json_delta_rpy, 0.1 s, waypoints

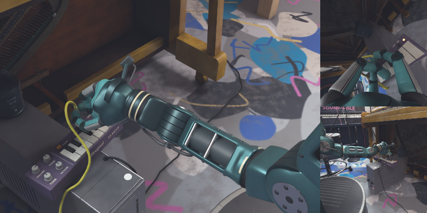R 446 -384 400, 70 -47 -53, -42 33 -85, 17, tips 0 29 104, 7 4 148, -12 7 151. Camera 353 224 979, -10 -71 -69, -99 12 1

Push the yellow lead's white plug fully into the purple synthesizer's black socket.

{"arm": {"position": {"x": -0.5, "y": 0.0, "z": -3.1}, "grip": 0.02, "index": {"index_x": -14.4, "index_y": -8.6, "index_z": -10.4}, "middle": {"middle_x": 15.9, "middle_y": -9.0, "middle_z": -9.8}}}
